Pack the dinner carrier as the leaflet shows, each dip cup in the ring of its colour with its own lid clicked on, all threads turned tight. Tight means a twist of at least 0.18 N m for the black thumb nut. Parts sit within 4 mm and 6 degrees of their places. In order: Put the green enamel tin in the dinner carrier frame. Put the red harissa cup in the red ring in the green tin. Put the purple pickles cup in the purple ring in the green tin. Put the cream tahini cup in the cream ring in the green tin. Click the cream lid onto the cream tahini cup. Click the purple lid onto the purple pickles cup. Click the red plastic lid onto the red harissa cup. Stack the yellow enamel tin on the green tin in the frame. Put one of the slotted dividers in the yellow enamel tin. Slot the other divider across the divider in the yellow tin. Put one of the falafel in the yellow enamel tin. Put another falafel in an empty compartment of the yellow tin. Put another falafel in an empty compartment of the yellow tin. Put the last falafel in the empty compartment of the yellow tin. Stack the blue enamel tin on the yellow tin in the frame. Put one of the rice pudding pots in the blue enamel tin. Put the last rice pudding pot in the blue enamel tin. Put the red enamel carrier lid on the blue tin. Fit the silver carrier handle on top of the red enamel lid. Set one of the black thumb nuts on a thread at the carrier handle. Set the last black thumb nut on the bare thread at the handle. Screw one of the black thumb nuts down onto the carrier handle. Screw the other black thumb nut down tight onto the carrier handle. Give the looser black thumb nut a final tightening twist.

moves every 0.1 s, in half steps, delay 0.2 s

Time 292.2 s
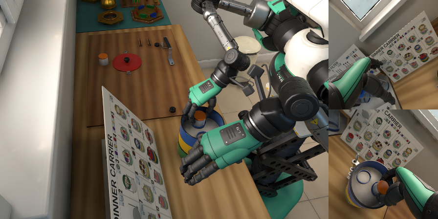C548 R534667391501600498407500464035t516521625i524571625m506571625r490542556l478542551e541609486 L529624323501600499598499519096t515512623i521394624m504394625r487393622l472396602e616626300

hold
hold
Rt500510498i500496500r500501500
hold
hold
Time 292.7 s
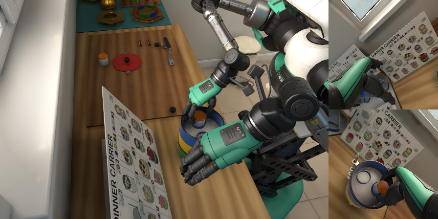C548 R534667391501600498407500464035t516521625i524571625m506571625r490542556l478542551e541609486 L529624323501600499598499519096t515512623i521394624m504394625r487393622l472396602e616626300

Rt500505499i500498499m500498499
Rt500499500i500500499m500499500r500499500
Rt500499500i500501500m500501500
Rt500498500i499502500m500502500
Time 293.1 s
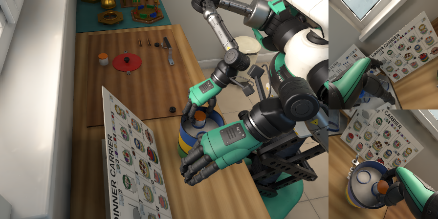C548 R534667391501600498407500464035t515521624i524571626m506571625r490543556l478542551e541609486 L529624323501600499598499519096t515512623i521394624m504394625r487393622l472396602e615626300

Rt500498500i499502500m500502500
R500494500t500497500i500503500m500503500
R500474500t500497500i500505500m500504500r500500503l500499503
R500448503m500504500r500499504
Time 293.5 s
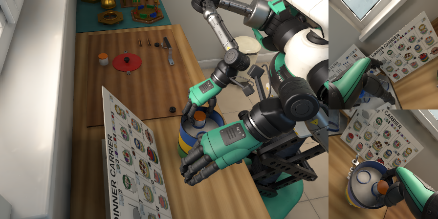C548 R534667391501600498407500464041t515518624i523573625m506574625r490542556l478542551e541609486 L529624323501600499598499519096t515512623i521394624m504394625r487393622l472396602e615626300

R498420506r500497505l501498506
R491408513500502500500r500499506l501499503e515462513
R470430537500504500500l500500502e514476538
R448466564500506500500r500501503l500500502e514494562
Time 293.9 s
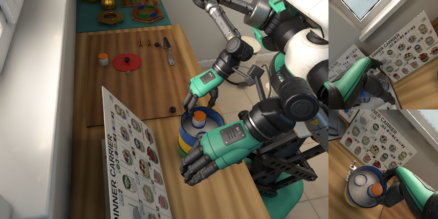C548 R534655392501600498407500464047t515516624i524578625m507578625r490540561l478540555e542606487 L529624322501600500598499519096t515512623i521394624m504394625r487393622l472396602e615626300

R434504583501508498500r500500502
R430518588501510498500
R432532586501510498500r500500501l500500502
R436538580500508500500
